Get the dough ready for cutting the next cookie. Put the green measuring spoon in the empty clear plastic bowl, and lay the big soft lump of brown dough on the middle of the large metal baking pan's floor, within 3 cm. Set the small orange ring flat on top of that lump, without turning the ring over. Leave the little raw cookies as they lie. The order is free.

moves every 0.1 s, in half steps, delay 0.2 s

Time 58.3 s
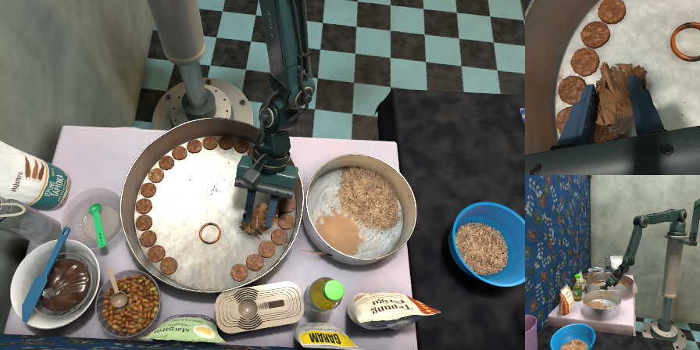C568 R501683299486577438403500523030

R501476504
R503458505
R503444505
R501426504
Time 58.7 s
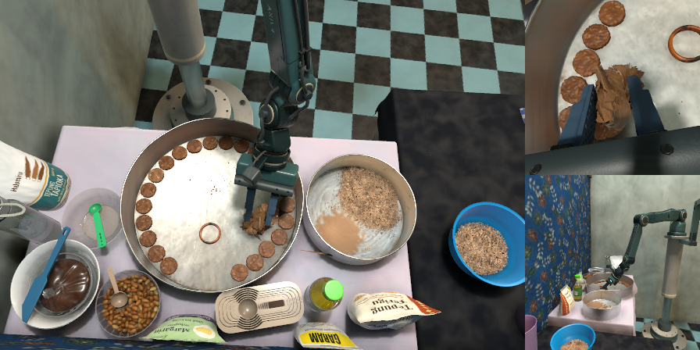C568 R501680300486577438403500523030

R499416504
R500412502
R500416500
R500434500
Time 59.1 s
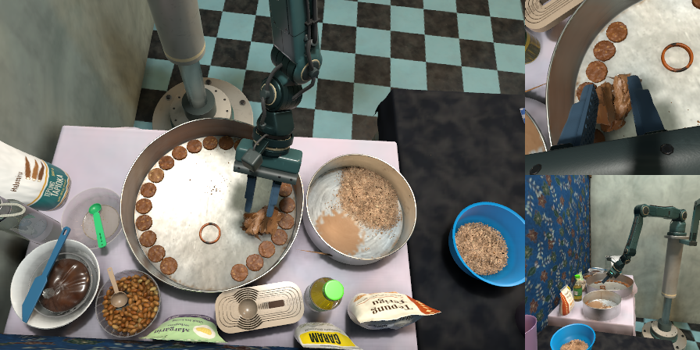C568 R501665300486577437403500522030

R500454500
R500478502
hold
hold
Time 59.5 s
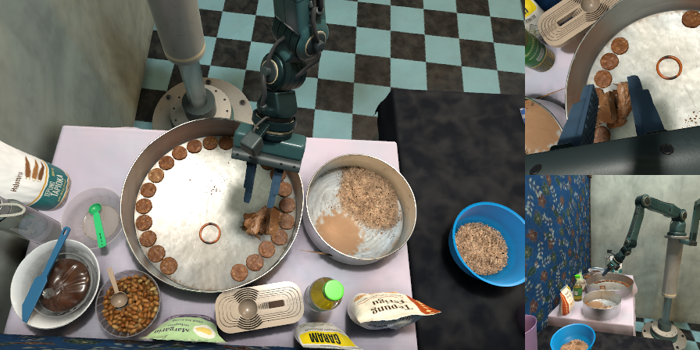C568 R501654300486577438403500523030

hold
hold
hold
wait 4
R506502503505502497500
